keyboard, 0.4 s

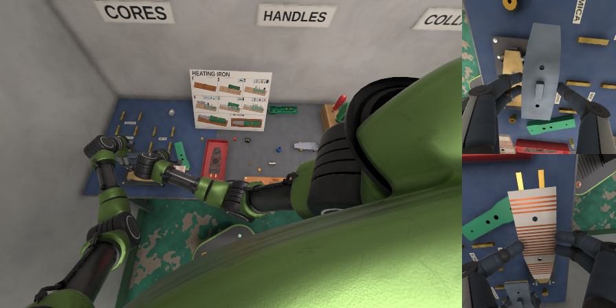R -280 838 331, 0 100 -1, -4 -1 -100, 43, tips 0 -30 129, 12 30 131, -12 29 131. L -468 850 404, 0 100 -1, 4 1 100, 50, tips 0 35 145, 12 -32 146, -12 -33 146. Base. Head -28 63. Camera 944, 0 89 45, 100 0 0

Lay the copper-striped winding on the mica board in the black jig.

R> x15 L> x14 B 5 17 0.0
